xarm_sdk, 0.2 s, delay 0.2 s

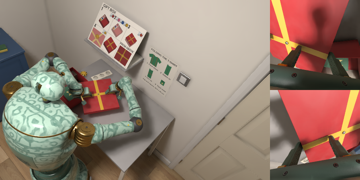R 538 -142 935, 1 47 -88, -75 58 30, 71. L 402 -10 938, 45 1 -89, -60 74 -30, 71. Base. Camera -268 -555 2097, 61 18 -77, 46 -87 16
right.set_servo_cartesian([537.6, -141.6, 935.0, 161.0, 21.0, -134.9])
right.set_gripper_position(550)
left.set_servo_cartesian([401.6, -10.3, 937.5, -161.5, 20.0, -134.6])
left.set_gripper_position(550)
base.move(0.0, 0.0, 0.0)

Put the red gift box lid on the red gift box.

right.set_servo_cartesian([535.0, -137.8, 935.5, 160.1, 21.1, -134.8])
right.set_gripper_position(541)
left.set_servo_cartesian([403.5, -12.2, 938.1, -160.6, 20.0, -134.6])
left.set_gripper_position(541)
base.move(-5.8, 1.0, 2.7)
